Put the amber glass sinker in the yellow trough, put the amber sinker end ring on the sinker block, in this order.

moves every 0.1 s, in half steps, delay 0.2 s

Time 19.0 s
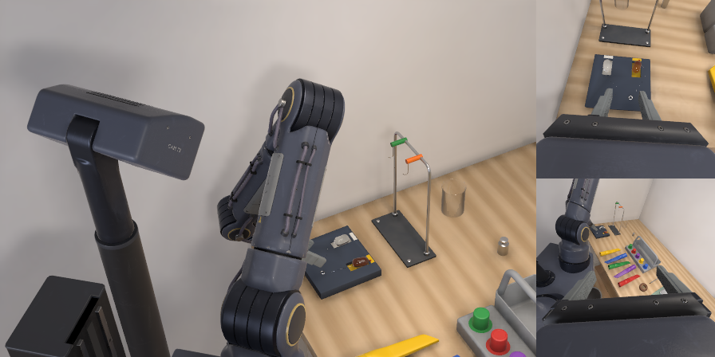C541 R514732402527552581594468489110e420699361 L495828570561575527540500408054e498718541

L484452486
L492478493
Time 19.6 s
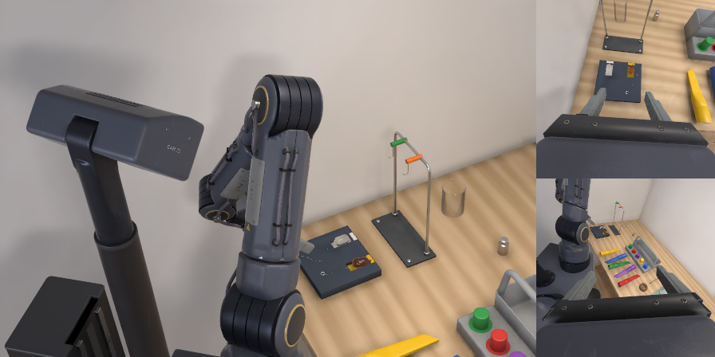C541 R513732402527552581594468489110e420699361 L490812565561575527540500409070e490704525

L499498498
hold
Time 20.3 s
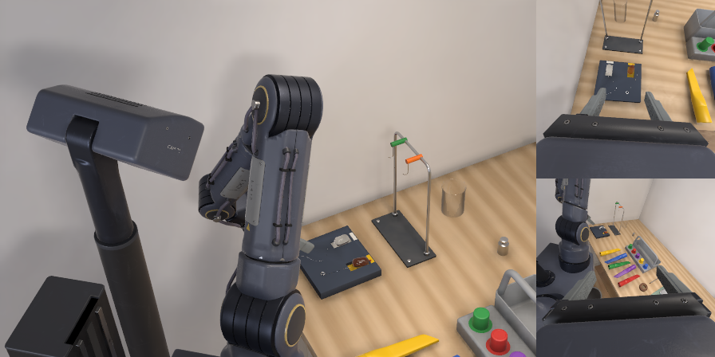C541 R513732402527552581594468489110e420699361 L490812565561575527540500408070e490703525

done
